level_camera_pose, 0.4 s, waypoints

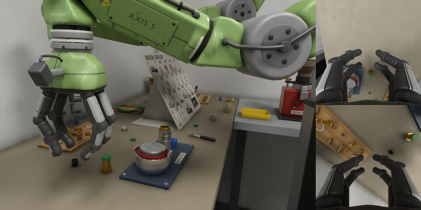R -236 173 640, 1 100 -1, 47 -1 -88, 20, tips 18 -18 147, 18 18 146, -18 18 146, -18 -18 146. L -125 157 373, 0 100 0, -98 0 20, 32, tips 18 24 146, 18 -24 147, -18 -24 146, -18 24 147. Base. Camera 287, 1 22 97, 100 -3 0
R441543410501600499547499412020t500500500i500500500m500500500r500500500 L469539343500600500402500520032t500500500i500500500m500500500r500500500 B500500500

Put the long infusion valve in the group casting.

R436547413500600500552500415020i500501500 Lt500501500i500500501
